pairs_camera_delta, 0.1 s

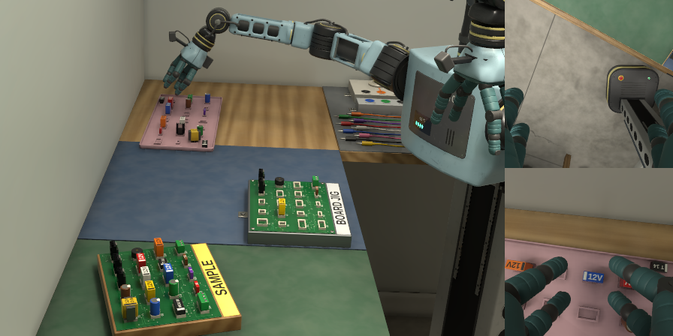R -223 -235 2145, -59 77 24, -14 -39 91, 36, tips 19 -26 131, 19 26 131, -19 26 131, -19 -26 131. L 336 -59 1160, -5 91 41, -44 -38 81, 112, tips 19 66 131, 19 -66 131, -19 -66 131, -19 66 131. Base. Camera 755, 5 -91 -40

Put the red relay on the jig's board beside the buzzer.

R: position x=-21 y=-1 z=+53 rotation rx=+0.1 ry=+6.5 rz=+3.3 thumb thumb_x=+0 thumb_y=+1 thumb_z=+0 index index_x=+0 index_y=+0 index_z=+0 middle middle_x=+0 middle_y=+0 middle_z=+0 ring ring_x=+0 ring_y=+0 ring_z=+0 | L: position x=+0 y=+0 z=+0 | base forward=+0 left=+0 turn_left=+0.0
